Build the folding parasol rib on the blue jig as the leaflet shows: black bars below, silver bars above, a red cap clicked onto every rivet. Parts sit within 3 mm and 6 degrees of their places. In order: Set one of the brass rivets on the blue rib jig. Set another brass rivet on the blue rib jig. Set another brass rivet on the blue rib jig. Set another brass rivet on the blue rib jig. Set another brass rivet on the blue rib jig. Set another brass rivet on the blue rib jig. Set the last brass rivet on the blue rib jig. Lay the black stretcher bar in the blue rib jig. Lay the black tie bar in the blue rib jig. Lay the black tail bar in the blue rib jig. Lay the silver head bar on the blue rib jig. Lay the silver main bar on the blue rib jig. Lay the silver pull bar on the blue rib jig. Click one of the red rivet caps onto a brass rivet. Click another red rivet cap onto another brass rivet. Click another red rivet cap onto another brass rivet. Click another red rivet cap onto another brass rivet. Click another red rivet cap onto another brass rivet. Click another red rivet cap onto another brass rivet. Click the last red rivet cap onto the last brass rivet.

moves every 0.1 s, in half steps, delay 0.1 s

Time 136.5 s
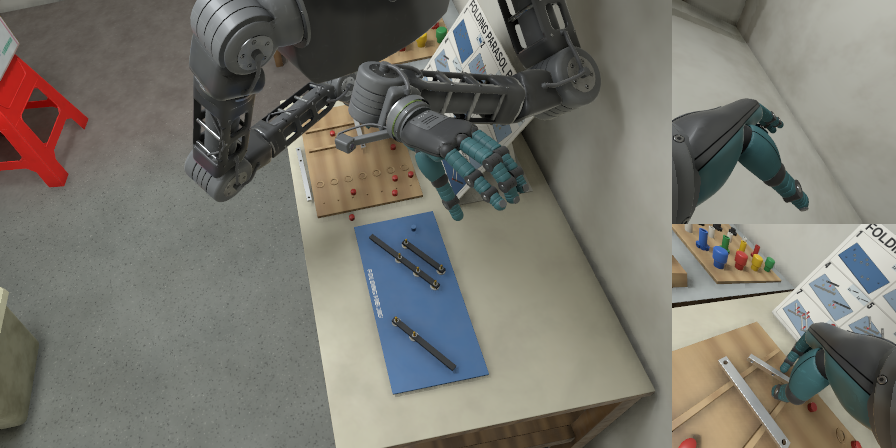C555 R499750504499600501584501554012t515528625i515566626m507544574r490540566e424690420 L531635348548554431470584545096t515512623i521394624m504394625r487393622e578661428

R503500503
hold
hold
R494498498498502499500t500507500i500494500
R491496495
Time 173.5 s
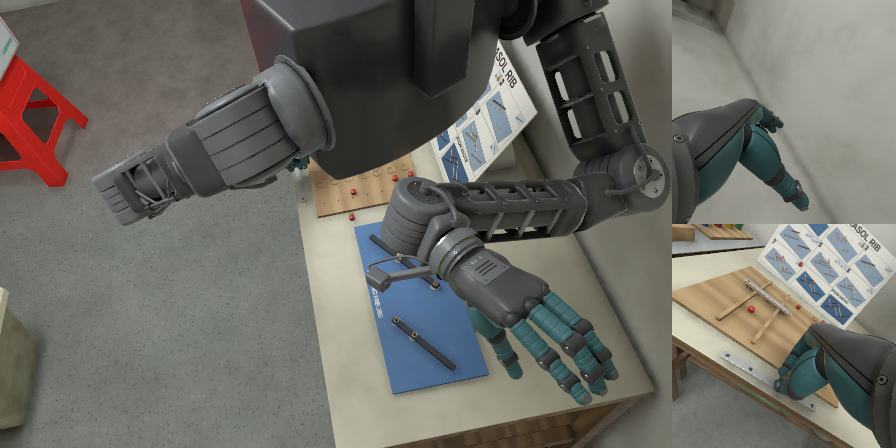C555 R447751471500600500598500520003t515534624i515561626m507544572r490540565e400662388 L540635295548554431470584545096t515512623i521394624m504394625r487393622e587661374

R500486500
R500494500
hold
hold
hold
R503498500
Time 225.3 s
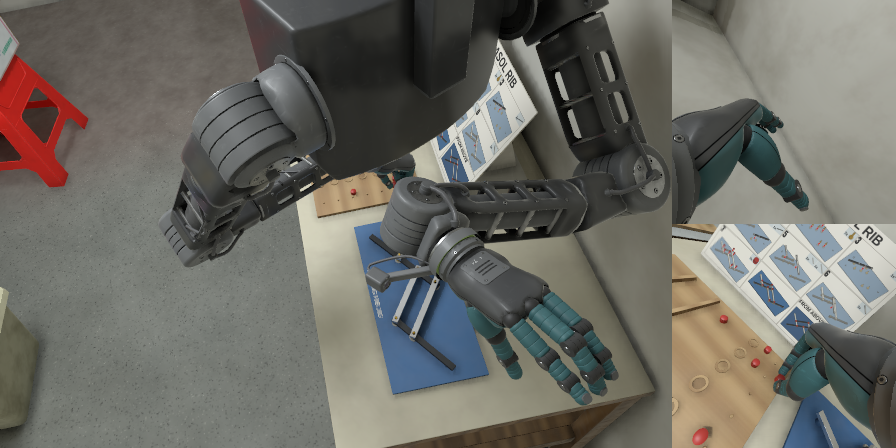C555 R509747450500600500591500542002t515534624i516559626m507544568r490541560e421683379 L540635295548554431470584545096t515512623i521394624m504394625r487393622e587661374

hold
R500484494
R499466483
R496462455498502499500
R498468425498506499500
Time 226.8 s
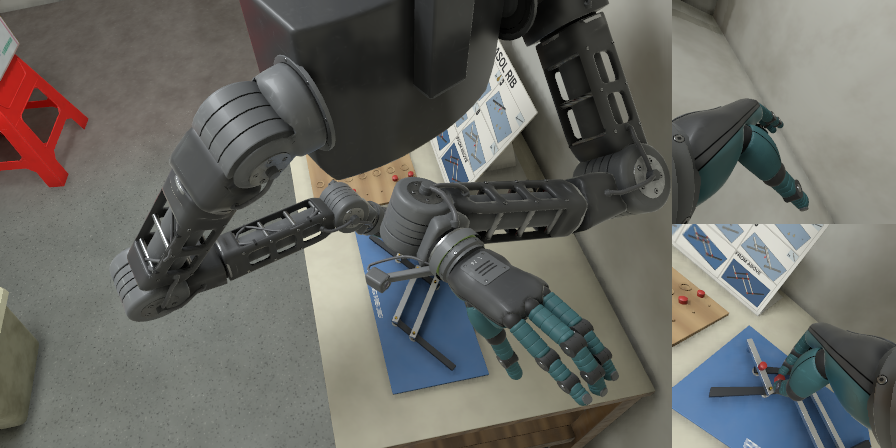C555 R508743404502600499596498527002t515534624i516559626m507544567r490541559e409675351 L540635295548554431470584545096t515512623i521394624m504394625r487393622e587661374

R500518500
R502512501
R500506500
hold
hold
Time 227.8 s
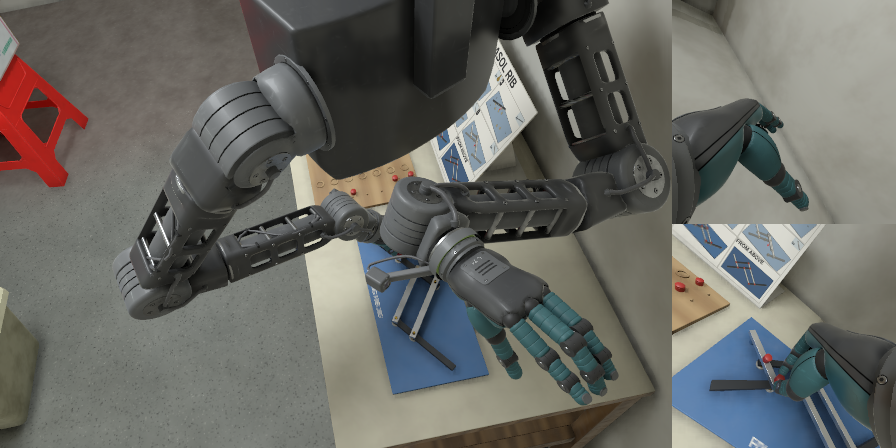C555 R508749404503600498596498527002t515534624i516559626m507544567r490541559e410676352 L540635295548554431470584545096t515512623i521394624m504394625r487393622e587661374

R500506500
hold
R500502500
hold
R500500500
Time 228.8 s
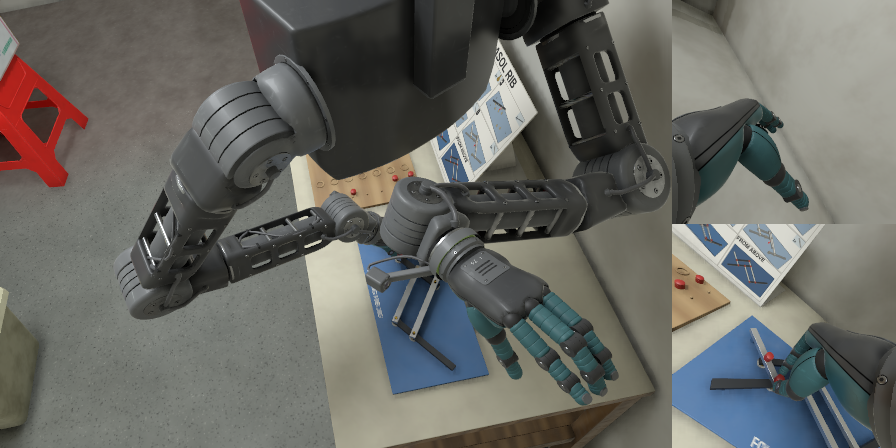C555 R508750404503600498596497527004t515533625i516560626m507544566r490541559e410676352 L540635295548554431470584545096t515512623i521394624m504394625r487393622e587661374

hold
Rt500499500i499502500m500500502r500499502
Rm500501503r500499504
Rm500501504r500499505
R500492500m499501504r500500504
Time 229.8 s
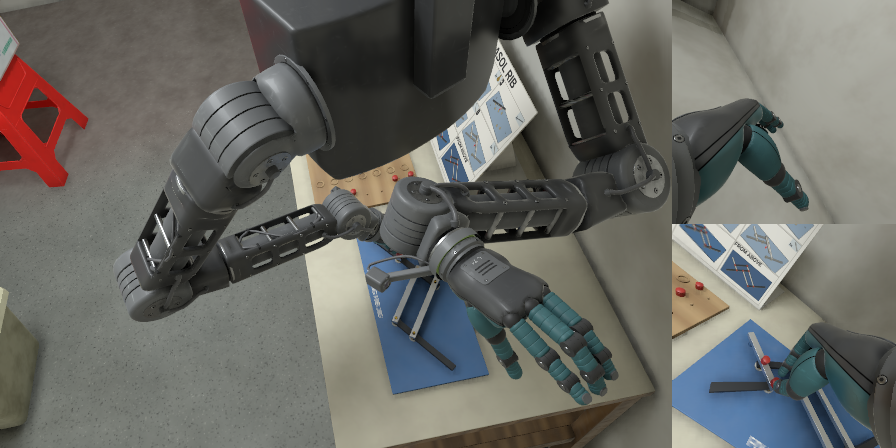C555 R509747404501600500596500527000t515536625i516557626m506543574r490540566e410676351 L540635295548554431470584545096t515512623i521394624m504394625r487393622e587661374

Rt500505500i501495499
Rt500505500i500496499
Rt500504498i500494498
Rt500508497i501490497m500500497r500500498
Rt500504498i501494498r500500497
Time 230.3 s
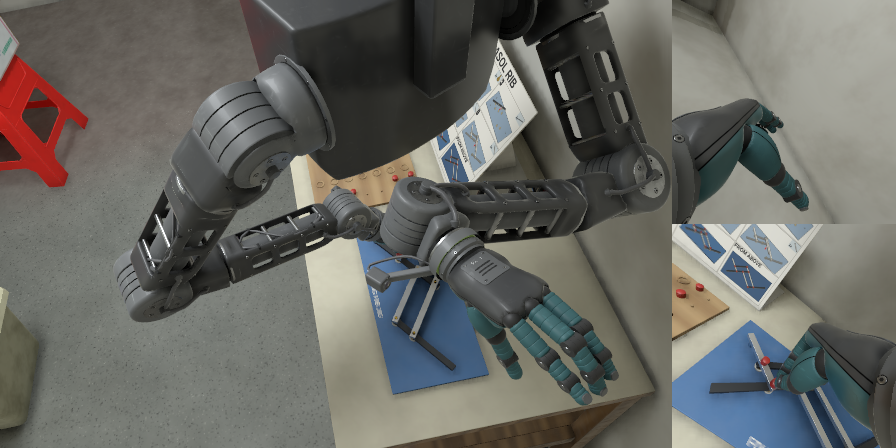C555 R508747404500600500596500527000t515540625i517552626m506543574r490540566e410676351 L540635295548554431470584545096t515512623i521394624m504394625r487393622e587661374

R501504498m500500497r500500497
R501506498m500500497r500500497
R501506498r500501498
R501506498m500500498r500501498
R498508499
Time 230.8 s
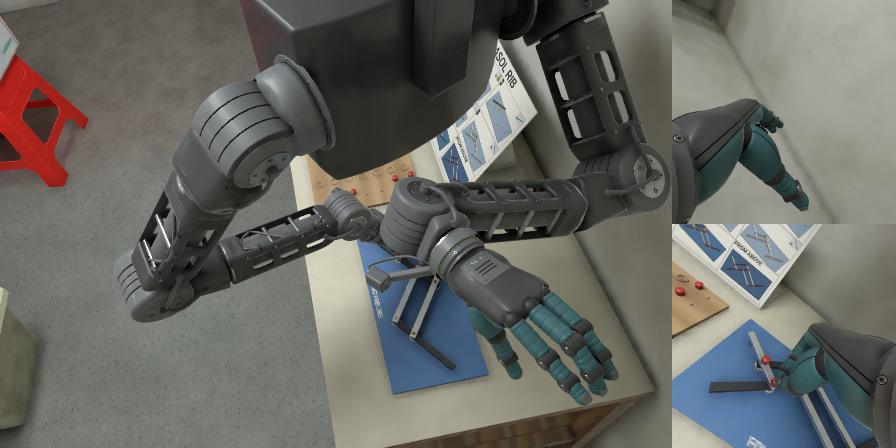C555 R509748404500600500596500527000t515540624i517551625m506543569r490541561e411676351 L540635295548554431470584545096t515512623i521394624m504394625r487393622e587661374

R497510497i501496499
R495512496t501508497i502492497
R495516496t501512496i502488495m500501498r500501498
R494520495i502488495m501500497r500501497
R491522495
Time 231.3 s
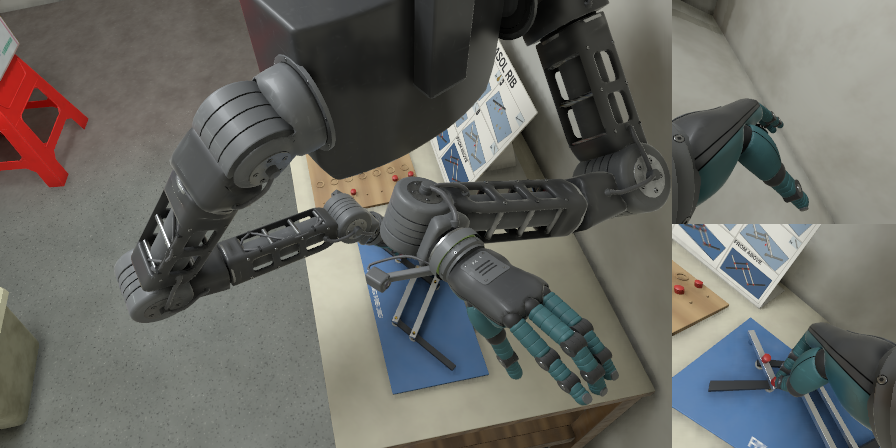C555 R509749403501600501596499527000t514540624i517550625m506544567r490542560e411676351 L540635295548554431470584545096t515512623i521394624m504394625r487393622e587661374

R491522495m500500497r500501497
hold
Rm500501498
hold
hold
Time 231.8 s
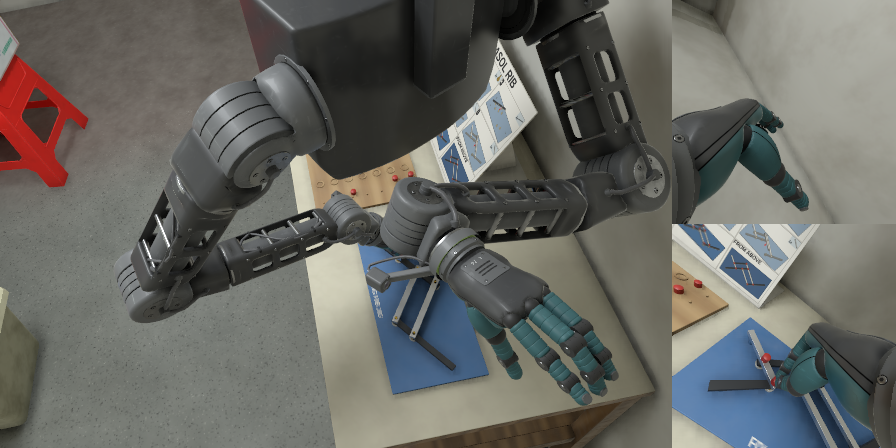C555 R509749403502600501596498527000t515541624i518550625m506544564r490543556e411676351 L540635295548554431470584545096t515512623i521394624m504394625r487393622e587661374

hold
hold
R494514498t502519492i502480491
R496504499t504528486i505471484r500500501
R499496502t504530485i505470483
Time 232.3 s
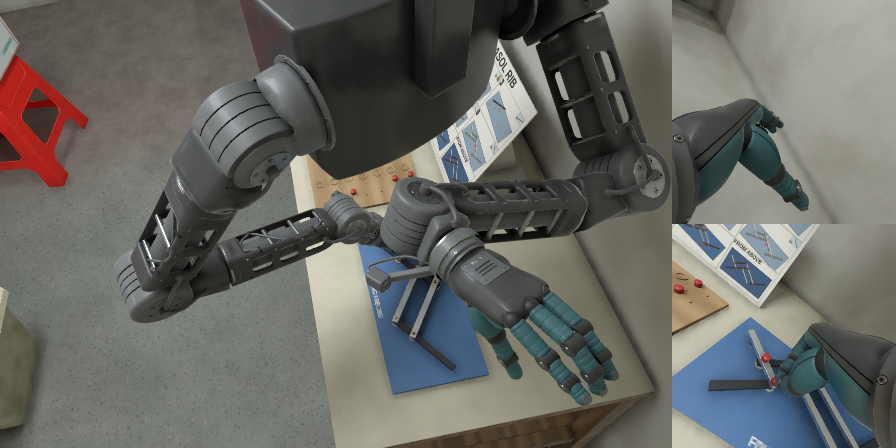C555 R509749403501600501596499527000t515541624i518550625m507545563r490543556e411676351 L540635295548554431470584545096t515512623i521394624m504394625r487393622e587661374

R499488504t505529486r499500500
R498474509500498500500t505518492i504481490m500500502r500499502
R493466518500496500500t504499499i500501499m500499507r500498506
R481468541500492500500t503486501i498516501m500499509r500499507
R467474566500488500500t502486501i498518501m500499508r500499506
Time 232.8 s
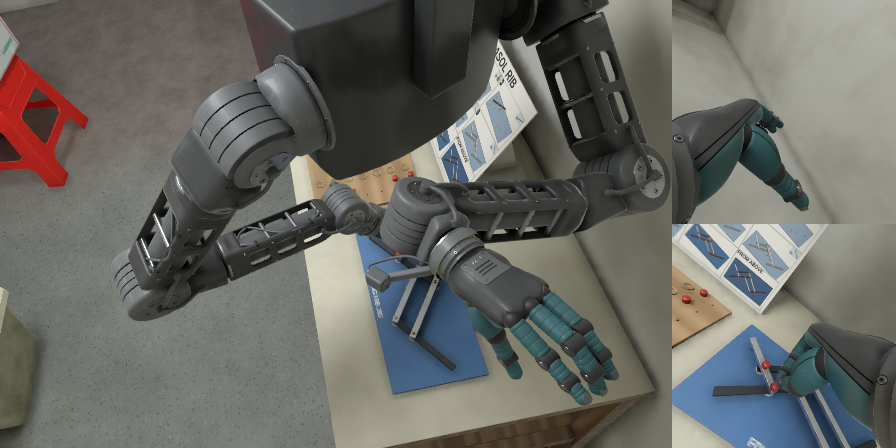C555 R507743406500600500596500529000t513541623i517551625m507544568r490541561e410675351 L540635295548554431470584545096t515512623i521394624m504394625r487393622e587661374

R457482584500482500500i499513500r500499504e492498525
R454490595500476500500i499505500
R452496596500470500500
R451500598500470500500
R452506596499472502500
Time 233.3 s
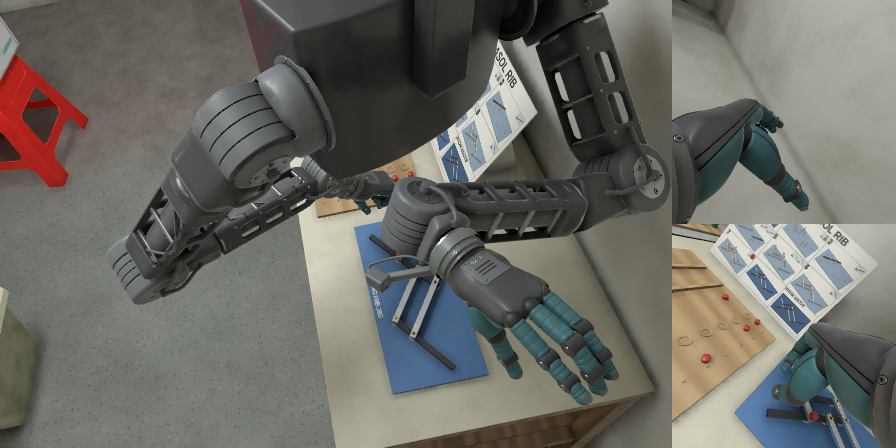C555 R495740430500600500587500548012t515528624i515566626m507543574r490540566e407675358 L540635295548554431470584545096t515512623i521394624m504394625r487393622e587662374

R454510595500474500500
R461518580502480501500
R469526561502486501500
R483532535
R491534516e513510503
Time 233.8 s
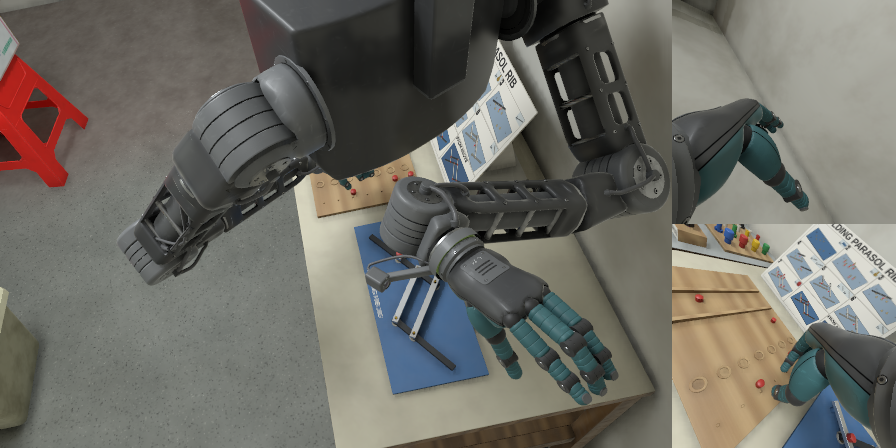C555 R485745451500600500577500564013t515527624i515566626m507543574r490540566e409676368 L540635295548554431470584545096t515512623i521394624m504394625r487393622e587662374

R497530503e513510498
R501524498
R501516498
R500512500
hold
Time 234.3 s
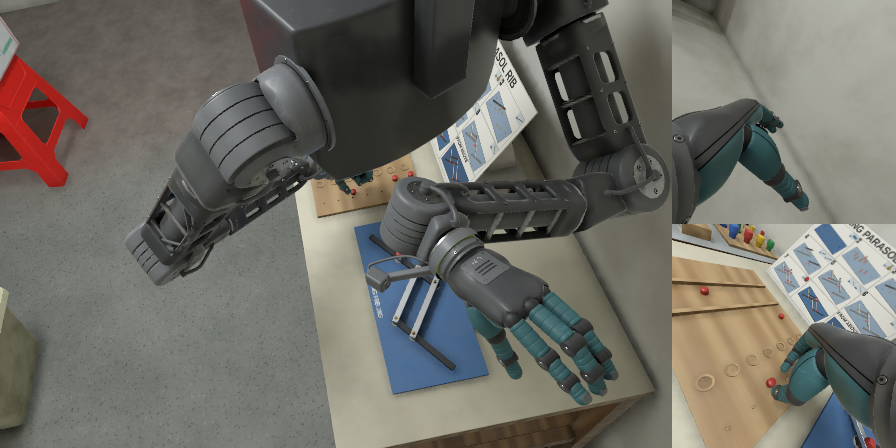C555 R484751452500600500577500564013t515527624i515566626m507543574r490540566e411678368 L540635295548554431470584545096t515512623i521394624m504394625r487393622e587661374

R500502500500498500500
hold
hold
R497506503
R496512505
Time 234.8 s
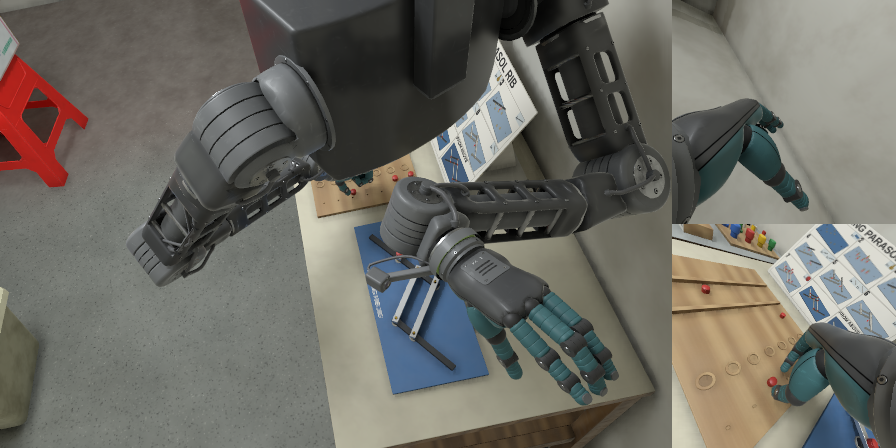C555 R484752452500600500576500564013t515527624i515566626m507543574r490540566e412679368 L540635295548554431470584545096t515512623i521394624m504394625r487393622e587661374

R497516503
R499518502
R499516502
R500510500
hold
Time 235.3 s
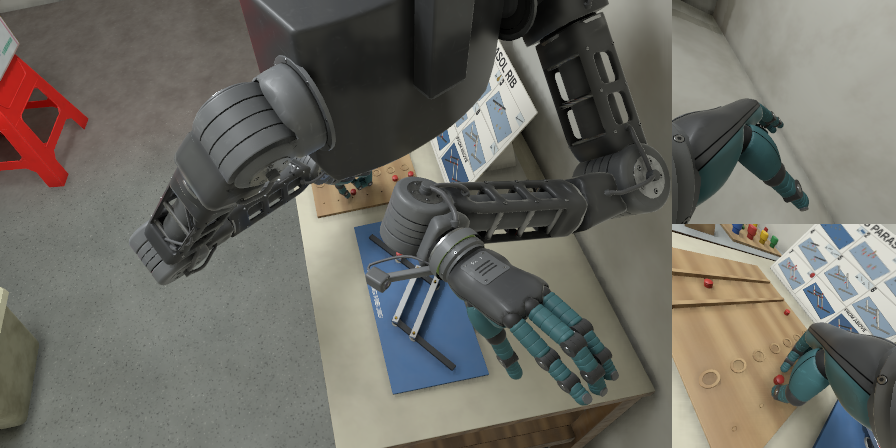C555 R483756453500600500576500564013t515527624i515566626m507543574r490540566e412679369 L540635295548554431470584545096t515512623i521394624m504394625r487393622e587661374

hold
Rt500505500i501494500
hold
Rt500505500i501494500
Rt500504500i501493500
Rt500504500i501493500
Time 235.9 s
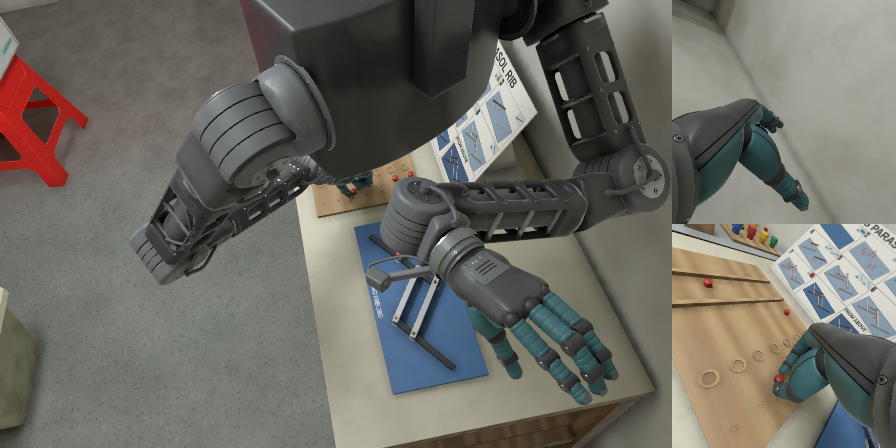C555 R484756453500600500576500564005t515532624i516562626m507543574r490540566e413679369 L540635295548554431470584545096t515512623i521394624m504394625r487393622e587661374

Rt500504500i501492499
Rt500502499i500495498
Rt501506498i501492497m500500498r500500498
R497502500m500500497r500500497
R500492500t500508498m500500497
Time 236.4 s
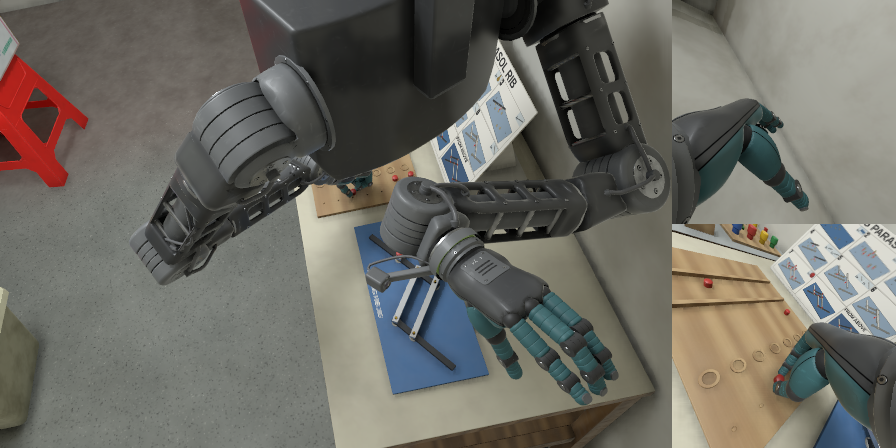C555 R484756452500600500576500564002t515533624i516558626m507543573r490540565e413679369 L540635295548554431470584545096t515512623i521394624m504394625r487393622e587662374

R500480500t500507498m500500497r500500497
R499468502
R499462502i501493498m500500497r500500497
R500468500
R501480498
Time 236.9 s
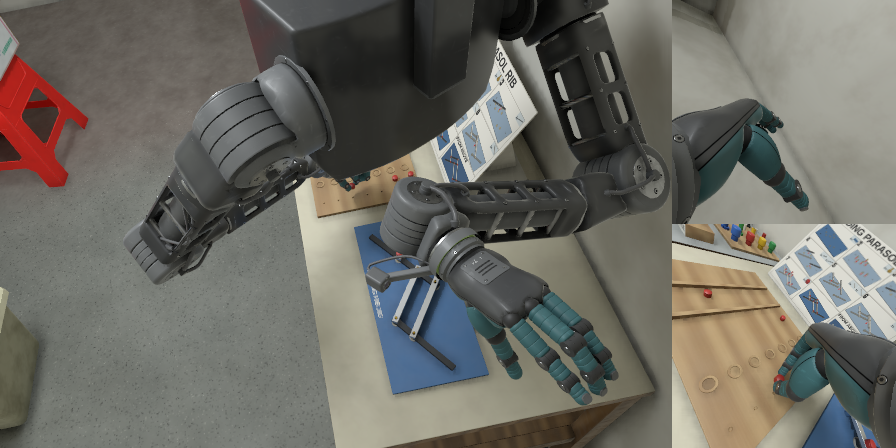C555 R483749453500600500576500564002t515534624i516558626m507543569r490540560e411678369 L540635295548554431470584545096t515512623i521394624m504394625r487393622e587662374

R500490500m500501498r500501499
hold
hold
hold
R505484494500502500500
R510468485
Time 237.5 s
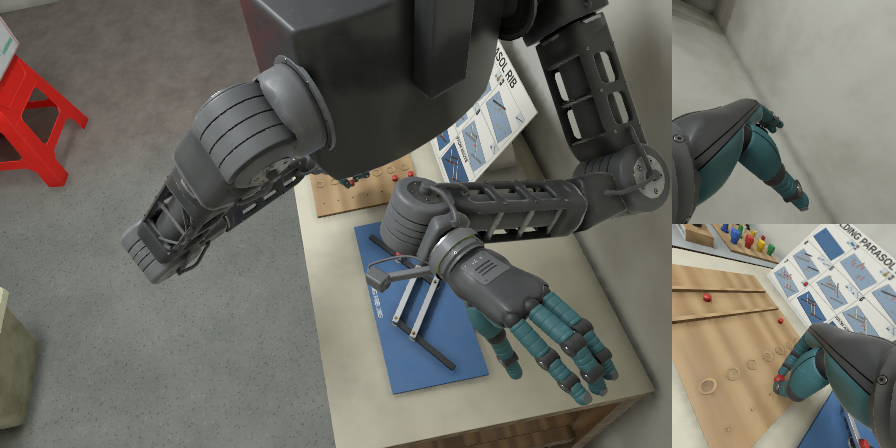C555 R483747452500600500576500564003t515534624i516558626m507545566r490541559e410677369 L540635295548554431470584545096t515512623i521394624m504394625r487393622e587661374

R521464463500504500500
R535470438498508499500
R546480418498512499500
R552486411498516499500e506502456
R553492406498520499500
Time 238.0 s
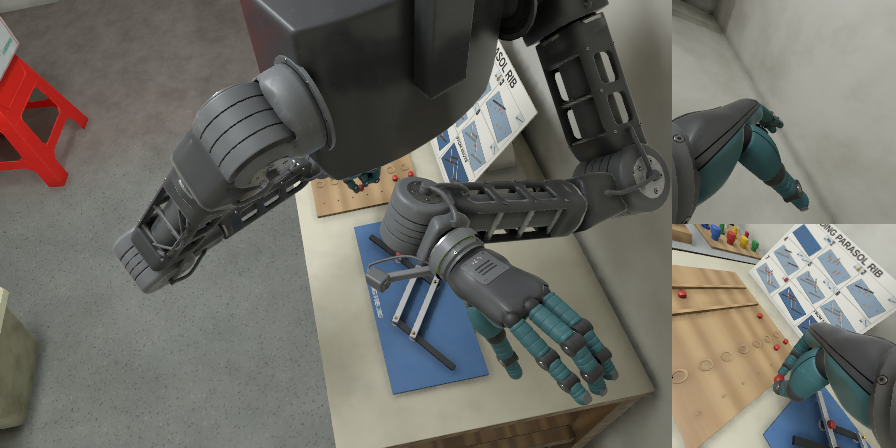C555 R491739440500600500580500560003t515534624i516558626m507545566r490541559e409676363 L540635295548554431470584545096t515512623i521394624m504394625r487393622e587662374

R555498405500522497500
R552502408500524497500
R555502408498524499500
R555504408498522499500
R551510409498520499500
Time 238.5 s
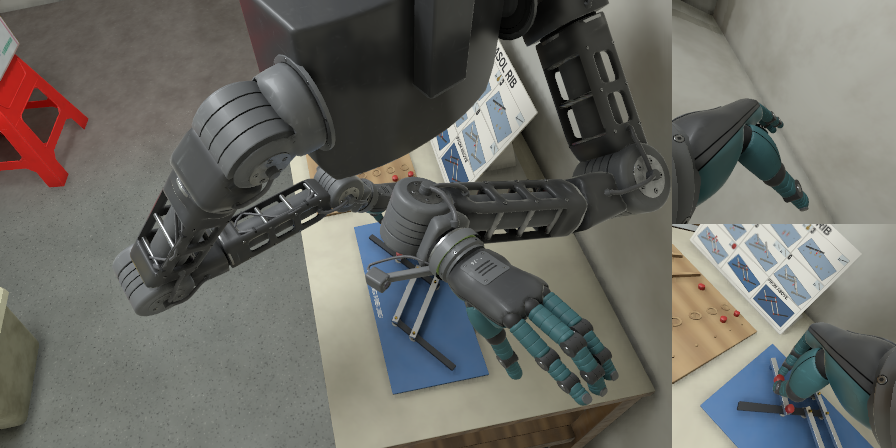C555 R506738415502600499591499542003t515534624i516558626m507545566r490541559e410676353 L540635295548554431470584545096t515512623i521394624m504394625r487393622e587661374

R543514421498518499500
R536516439500514497500e516508475
R525520458500510497500e514506480
R515524473498506499500e509504492
R508524488e507504501
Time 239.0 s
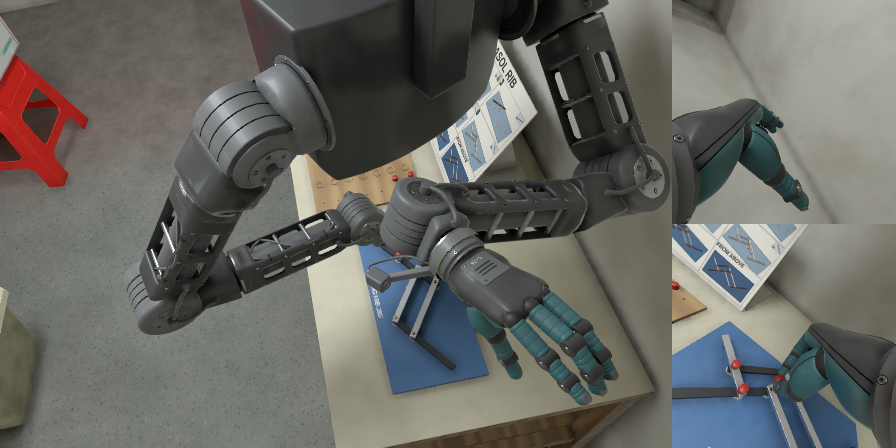C555 R517742396503600498596498528003t515534624i516558626m507545566r490541559e414678346 L540635295548554431470584545096t515512623i521394624m504394625r487393622e587661374

R504522495
R498516499
R499510502
R499506502
hold
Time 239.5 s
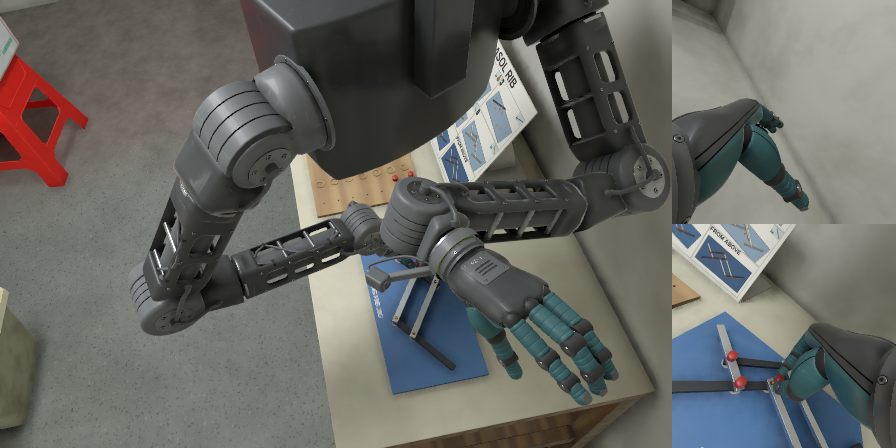C555 R518747394503600498596498527003t515534624i516558626m507545566r490541559e415679347 L540635295548554431470584545096t515512623i521394624m504394625r487393622e587661374

hold
R500504500
R500508500
R502510501
R502510501
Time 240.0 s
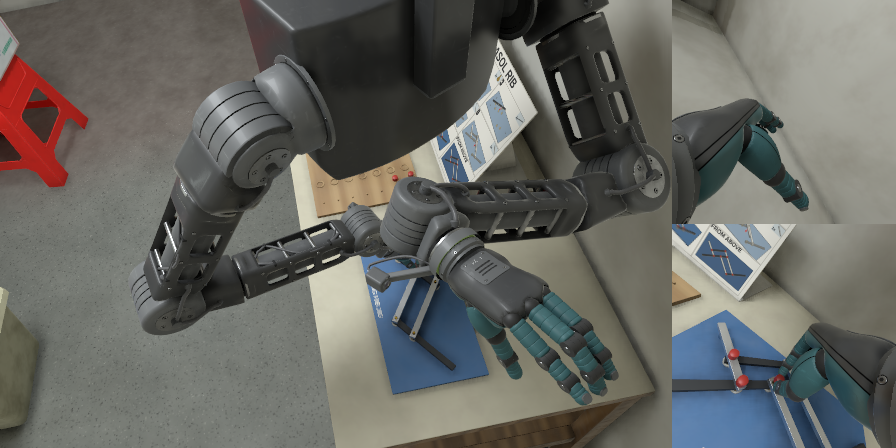C555 R518749394503600498596498527003t515534624i516558626m507545566r490541559e416679347 L540635295548554431470584545096t515512623i521394624m504394625r487393622e587661374

R500510500
R500508500
hold
hold
hold
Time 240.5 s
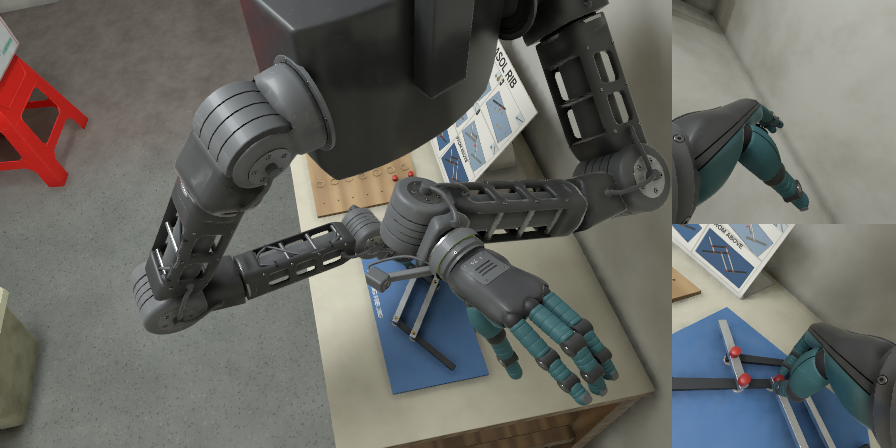C555 R518750395503600498596498527003t515534624i516558626m507545566r490541559e416679347 L540635295548554431470584545096t515512623i521394624m504394625r487393622e587661374

hold
Rt501503499i501496499
Rt500499500i500499500
Rt500498500i500502500
Rt500496500i499504500
hold
Rt500499500i499504500m500500501r500500501
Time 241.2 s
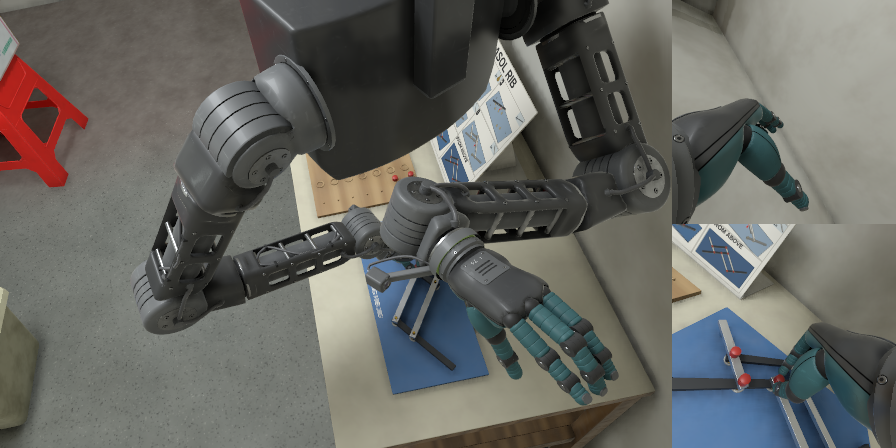C555 R518750395503600498596498527006t515531624i516560626m507545566r490541559e416679347 L540635295548554431470584545096t515512623i521394624m504394625r487393622e587661374

Rt500501500m500500502r500499504
Rm499501503r500499505
R500494500i500500499m499501503r500499505
R500486500m500500502
R501482498502500501500t500505500i501493500m500498505r500500502
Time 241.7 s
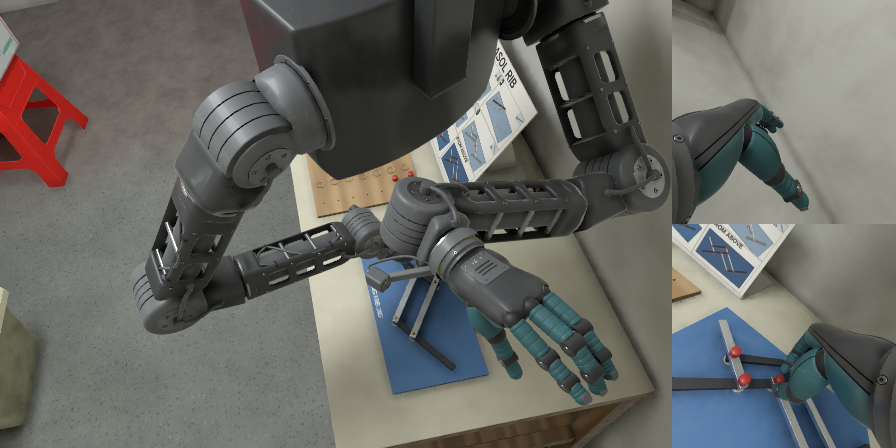C555 R518750394503600498596498527009t515531624i515563626m506545569r490540564e416679347 L540635295548554431470584545096t515512623i521394624m504394625r487393622e587661374

R501484498503500505500i501496500
R501490498505500507500t500505500i501495500
R502494501t500504500i501494500m500500501
Rt500504500i500495500
Rt500504500i500494500
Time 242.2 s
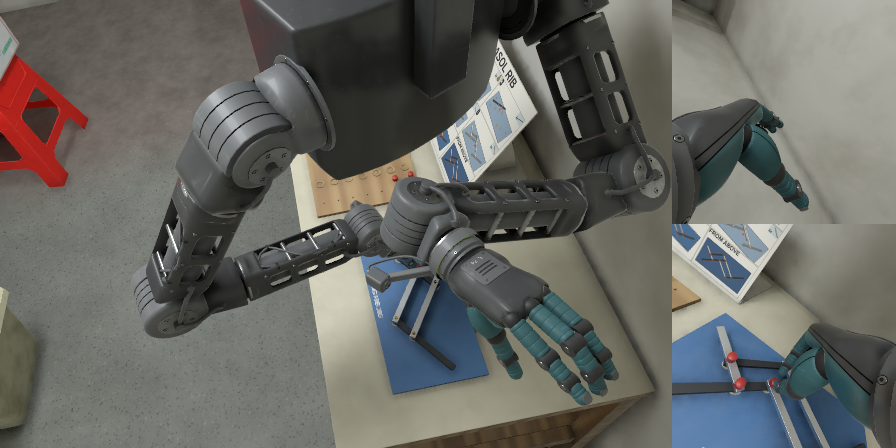C555 R518747394500600500596500527000t515536624i516557626m506543574r490540566e417679346 L540635295548554431470584545096t515512623i521394624m504394625r487393622e587661374

Rt500504500i500496499
Rt500504500
Rt500504499i501495499
R500502500t500505498i501494498m500500498r500500498
R501504498m500500497r500500497
